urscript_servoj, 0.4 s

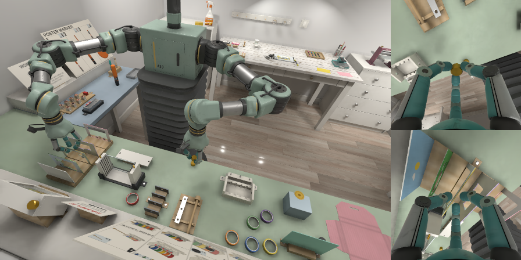R joints 88 42 -100 85 -119 95 15, 556 -270 116, 0 0 -100, -100 -1 0, 18, tips 0 -17 146, 15 9 146, -15 9 146. L joints 84 52 -90 114 -129 106 -55, 449 254 144, 1 0 -100, 11 -99 0, 20, tips 0 19 146, 14 -8 146, -15 -9 145. Torso joints 417. Base. Camera 911 360 742, -71 -17 -68, -29 95 6
servoj([1.5416, 0.7257, -1.7394, 1.4895, -2.0791, 1.6498, 0.2585]) # right
rq_move(223) # right
set_thumb([0.000, -0.017, 0.146]) # right
set_index([0.015, 0.009, 0.146]) # right
set_middle([-0.015, 0.009, 0.146]) # right
servoj([1.4729, 0.9090, -1.5672, 1.9956, -2.2486, 1.8453, -0.9531]) # left
rq_move(219) # left
set_thumb([0.000, 0.019, 0.146]) # left
set_index([0.014, -0.008, 0.146]) # left
set_middle([-0.015, -0.009, 0.145]) # left
set_torso([0.417])
set_base([0.000, 0.000, 0.0000])

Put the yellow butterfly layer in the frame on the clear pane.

servoj([1.5189, 0.7201, -1.7384, 1.4802, -2.0855, 1.6289, 0.2664]) # right
rq_move(246) # right
set_thumb([0.000, -0.009, 0.147]) # right
set_index([0.009, 0.005, 0.147]) # right
set_middle([-0.009, 0.005, 0.147]) # right
rq_move(246) # left
set_thumb([0.001, 0.009, 0.142]) # left
set_index([0.007, -0.003, 0.142]) # left
set_middle([-0.005, -0.002, 0.140]) # left
